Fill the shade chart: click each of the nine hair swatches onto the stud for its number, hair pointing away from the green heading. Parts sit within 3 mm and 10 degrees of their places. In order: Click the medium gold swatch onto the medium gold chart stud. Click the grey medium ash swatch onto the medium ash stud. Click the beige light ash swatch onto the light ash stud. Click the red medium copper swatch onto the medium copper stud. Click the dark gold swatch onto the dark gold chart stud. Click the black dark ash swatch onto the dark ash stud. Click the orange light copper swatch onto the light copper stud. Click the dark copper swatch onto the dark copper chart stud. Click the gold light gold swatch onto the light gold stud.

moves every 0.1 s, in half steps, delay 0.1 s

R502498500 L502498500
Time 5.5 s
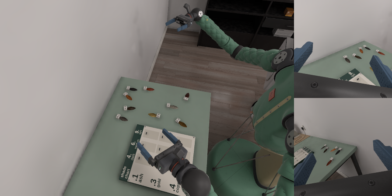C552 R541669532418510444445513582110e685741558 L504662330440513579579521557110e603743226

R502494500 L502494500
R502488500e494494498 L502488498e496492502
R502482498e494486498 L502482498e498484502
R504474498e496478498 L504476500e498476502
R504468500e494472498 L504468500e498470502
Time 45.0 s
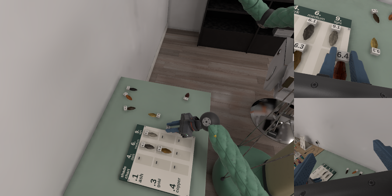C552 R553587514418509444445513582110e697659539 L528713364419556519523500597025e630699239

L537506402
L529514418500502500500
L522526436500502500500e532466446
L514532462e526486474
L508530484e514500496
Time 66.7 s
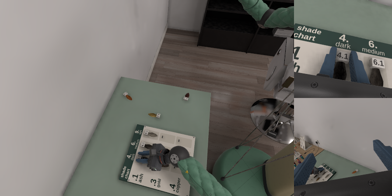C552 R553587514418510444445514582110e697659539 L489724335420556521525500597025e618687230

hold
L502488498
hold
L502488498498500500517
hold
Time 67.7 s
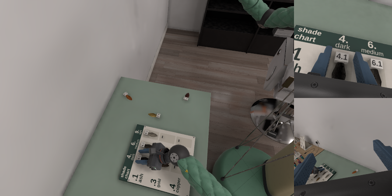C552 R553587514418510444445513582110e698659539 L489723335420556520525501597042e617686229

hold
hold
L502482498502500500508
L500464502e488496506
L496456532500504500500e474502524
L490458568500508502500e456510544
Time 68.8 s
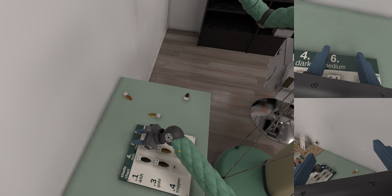C552 R553587514418510444445513582110e698659539 L485713363422556529536501593050e603690248

L485494602500514500500e453510582
L485494602500514500500
L485494606502512500500
L485494604502512502500
L485494604502514502500e457500586
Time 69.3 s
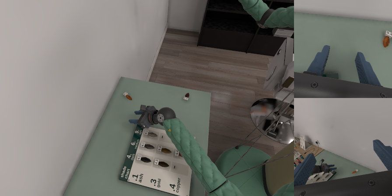C552 R553587514418510444445513582110e698659539 L480712391426555538546500589050e592692268

L485494602500514500500e459498588
L487494600500512500500
L487496602502512500500
L483498602502512500500
L479508598500512500500e465484596
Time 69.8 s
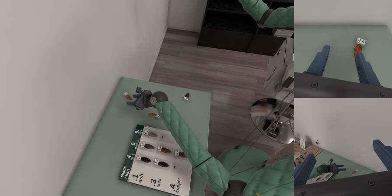C552 R553587514418510444445513582110e698659539 L476712420431555548557500582050e581690290

L477518586500510500500
L482524558
L484520528
L492512508
L500500500
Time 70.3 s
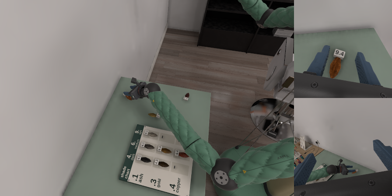C552 R553587514418510444445513582110e698659539 L470718438434555551561500579050e578688304

L502496496500502502500
hold
hold
L494510502500506500500
L488522504500514500500e464464502
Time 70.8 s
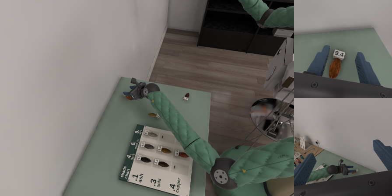C552 R553587514418510444445513582110e698659539 L470718438434555552562501578050e577687304

L482530504502518500500e448448500
L480534506502516498500e446442506
L484532506500510498500e456452518
L490520506e476472526
L498510504e488486524
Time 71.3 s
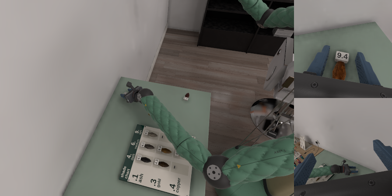C552 R553587514418510444445513582110e698659539 L465727440441555560571500570050e567676303

hold
hold
L502496498500500500460
L502498498500500500460
L502498498500500500460
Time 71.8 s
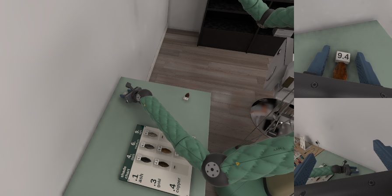C552 R553587514418510444445513582110e698659539 L465728441441555560571500570050e567676304

hold
L502496498500500500471
hold
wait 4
L502478498
L506458494
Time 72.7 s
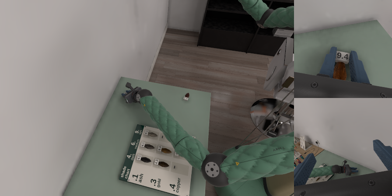C552 R553587514418510444445513582110e698659539 L465728441441555559571500570025e566676303

L520438478500496500500
L538430458500492500500
L556446438502490500500e526524440
L567468424502486500500e542536434
L573488419500486500500e552540434
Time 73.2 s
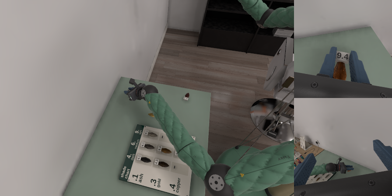C552 R553587514418509444445513582110e698659539 L474714430438555556567500575025e572679287

L575494417500486500500
L577500417500484500500
L575500419500484502500
L575500417500484500500
L575500417500484500500e560526440
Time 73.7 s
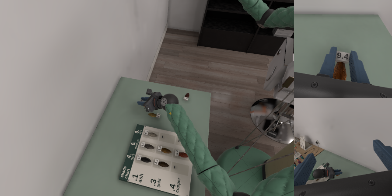C552 R553587514418509444445513582110e698659539 L496713406430555545554500584025e587687266

L577500417500484500500e562524442
L575500417500484500500e560516440
L575500417500486500500e560510440
L577500415500484500500
L575500417500484500500
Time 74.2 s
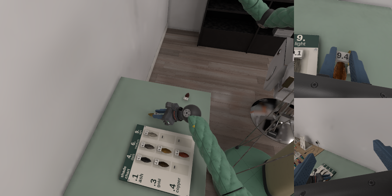C552 R553587514418509444445513582110e698659539 L517713384424555535542499591025e605691247

L573500417500486500500
L575502419500486502500
L573508421500484502500e564500448
L563518428500486500500e560500458
L548526444498490500500
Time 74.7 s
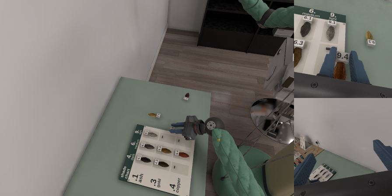C552 R553587514418509444445513582110e698659539 L534714364420555526530499595025e622689230

L530532466498494500500
L514534484500496500500
L506522492
L502506496
hold
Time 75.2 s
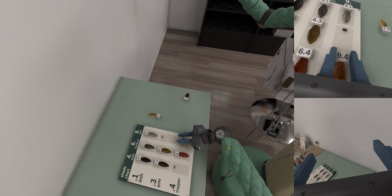C552 R553587514418510444445513582110e697659539 L540721358419555522526500597025e628689227

L502498498
hold
L500502498
L500504500
L500508500
L502514498
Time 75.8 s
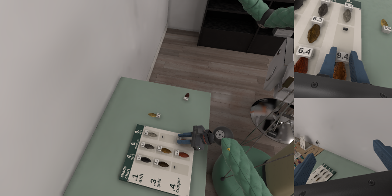C552 R553587514418510444445513582110e697659539 L540722358419555522526500596025e628690228

L502520498
L500522498
L502518498
hold
L500504498
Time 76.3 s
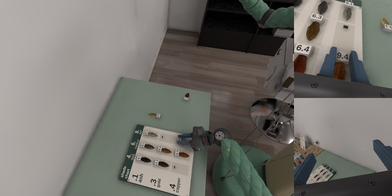C552 R554587514418509444445513582110e697659539 L540724358418553522526500597025e629690228

L500494498
L502490498
hold
hold
hold
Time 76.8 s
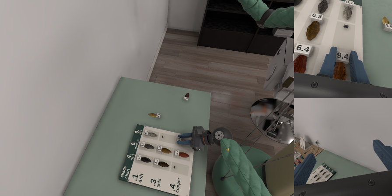C552 R553587514418510444445513582110e697659539 L540724358420555522526500597025e628690228

L502490498500500500517
hold
hold
hold
hold
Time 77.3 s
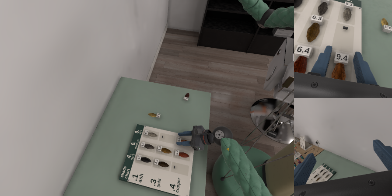C552 R553587514418509444445513582110e698659539 L540722358420555522526500597042e628690228

hold
hold
hold
hold
L502480498500500500508
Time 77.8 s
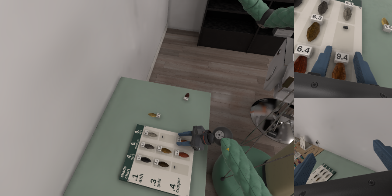C552 R553587514418510444445513582110e697659539 L540723358420555522526500597042e628690228

L502464502502500498500
L508458528510492486500
L516462554518482472500
L522474572520474464500e487568608
L523486580520470462500e495574626
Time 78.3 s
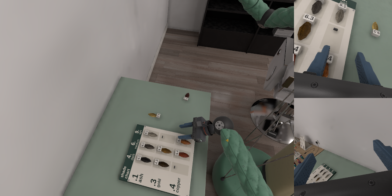C552 R553587514418510444445513582110e697659539 L543714369428567520513485598050e625697241

L527496580520470462500e499568632
L527498580520468462500e501562638
L525498576518466462500e503554642
L525498576514464462500e507546650
L525498578512462462500e509540654
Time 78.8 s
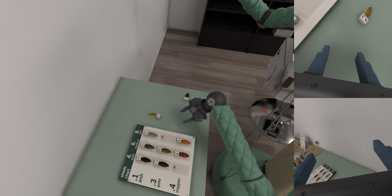C552 R553587514418510444445513582110e697659539 L549714391451586514475471592050e627713277

L527498580510460464500e511530656
L525496578508460466500e513520654
L527496578506460466500
L527498576504458466500
L525498576502460468500e501492630
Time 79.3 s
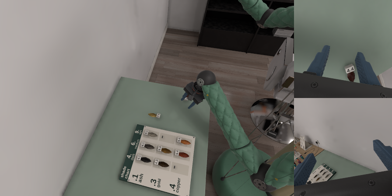C552 R553587514418510444445513582110e697659539 L557714413478597506433480572050e632719317

L522498564500468476500e422470541
L516504546498474482500e368452475
L510510530496476482500e378450475
L512512530498480482500e422464501
L512520526500484486500e468484518
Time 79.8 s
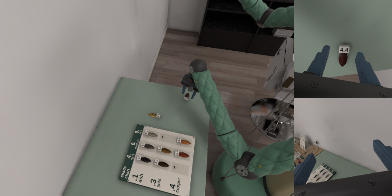C552 R553587513418510444445513582110e697659539 L561717427496600501415496552050e610709319

L512522518500490492500e500498522
L508512508500496496500
L502502500
hold
hold
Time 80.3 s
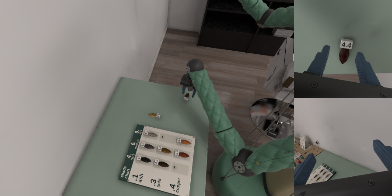C552 R553587514418509444445513582110e697659539 L562720430500600500412500548050e611710321

hold
L498508496500496500500
L494520496500492500500
L492532496500492500500
L492536496500492502500
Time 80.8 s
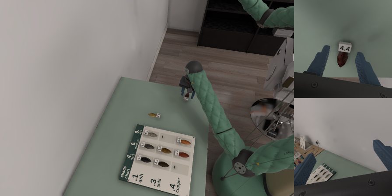C552 R553587514418510444445513582110e697659539 L560726429500600500410500544050e612710321

L496532496
L500524496
L500510498
hold
L502498498
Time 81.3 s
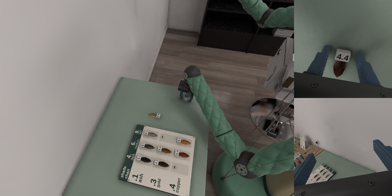C552 R553587514418510444445513582110e697659539 L560731429500600500410500543050e613711320

L502498498500500500460
L502496498500500500460
L502496498500500500460
L500498498502500500460
L500498498
hold
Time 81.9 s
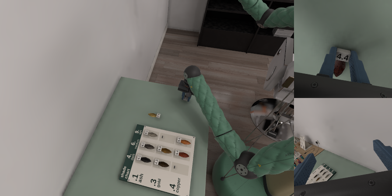C552 R553587514418510444445513582110e697659539 L560731429500600501410500543025e613711320

hold
hold
L502480498
L500460494
L494438476500508500500
L490430452500516500500e454480472
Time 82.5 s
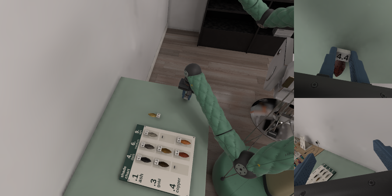C552 R553587514418509444445513582110e697659539 L559723427500600500410499545025e611710319

L483442428500526498500e429466429
L479468412498532498500e405446391
L475484404500536498500e395426367
L477494402500536498500e399412363
L477498402500536498500e405398365
